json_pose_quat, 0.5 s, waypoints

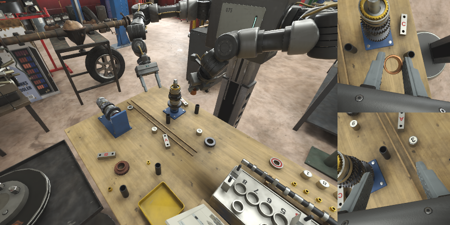R 561 -153 181, 15 64 -76, 97 -23 -1, 68. L 453 27 215, -20 -50 -84, -93 37 0, 28. Base. Camera 958 410 618, -50 -55 -67, -74 67 0
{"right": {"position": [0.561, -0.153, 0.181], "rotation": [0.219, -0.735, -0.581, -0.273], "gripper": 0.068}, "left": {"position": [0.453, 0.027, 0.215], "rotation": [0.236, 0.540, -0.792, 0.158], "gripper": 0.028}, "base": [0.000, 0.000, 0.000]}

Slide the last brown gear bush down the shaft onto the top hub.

{"right": {"position": [0.627, -0.160, 0.146], "rotation": [0.213, -0.743, -0.571, -0.278]}, "left": {"position": [0.465, -0.080, 0.268], "rotation": [0.232, 0.548, -0.787, 0.163], "gripper": 0.017}, "base": [0.000, 0.000, -0.001]}
